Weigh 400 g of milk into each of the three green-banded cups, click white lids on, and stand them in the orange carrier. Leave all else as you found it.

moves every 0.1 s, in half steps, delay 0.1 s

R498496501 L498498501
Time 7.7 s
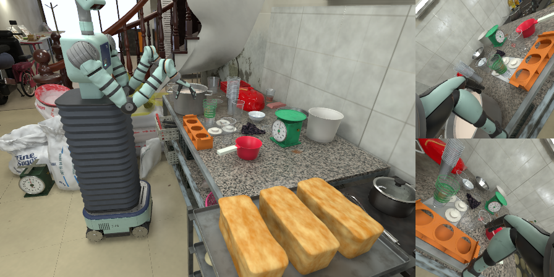C528 R471606574500600500599500514081t513490603i518589604m503590605e400607540 L433601653500600500401500486081t513510603i518411604m503410605e368616643

B500499502
R498498499 B500495508
L498496499 B500491515
B499486522
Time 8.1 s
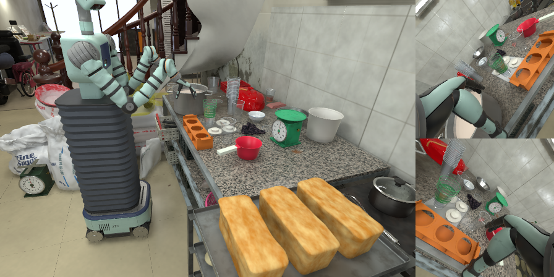C528 R472606576500600500599500516081t513490603i518589604m503590605e400607540 L432602654500600500401500484081t513510603i518411604m503410605e367616643

B499481530
B500477537
B500473544
B499469550
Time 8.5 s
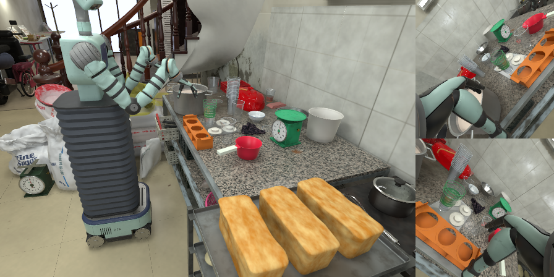C528 R474606580500600500597500525081t513490603i518589604m503590605e405607537 L426601653500600500403500475081t513510603i518411604m503410605e363616637

B500466556
B500463562
B500460566
B500457570
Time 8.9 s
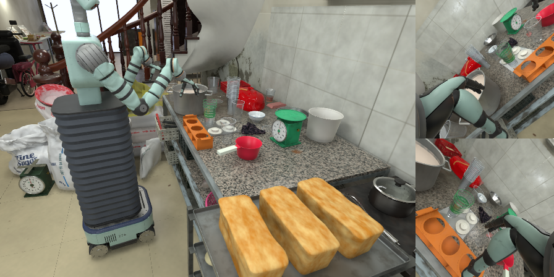C528 R476606587500600500592500540081t513490603i518589604m503590605e416607534 L417601652500600500408500460081t513510603i518411604m503410605e357616625

B501454574
B501452577
B501451579
B501451581
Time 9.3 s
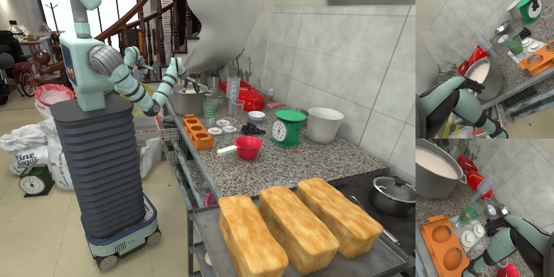C528 R477606599500600500578500562081t513490603i518589604m503590605e431607533 L404601647500600500422500438081t513510603i518411604m503410605e353616609

B501450582
B501450582
B501450581
B501451580
